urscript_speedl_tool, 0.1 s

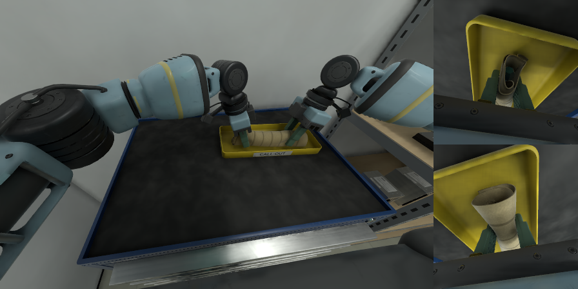R 232 325 346, -30 95 -10, 5 -9 -99, 31. L 91 328 339, 32 95 -3, -5 5 100, 23. Base. Camera 354, 0 72 70, 100 0 0

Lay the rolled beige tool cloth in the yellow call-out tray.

speedl(in_tool([-0.004, -0.039, 0.003, 0.00, 0.00, 0.00]), a=5) # right
rq_move(152) # right
speedl(in_tool([0.002, 0.037, -0.001, 0.00, 0.00, 0.00]), a=5) # left
rq_move(153) # left
set_base([0.000, 0.000, 0.00])
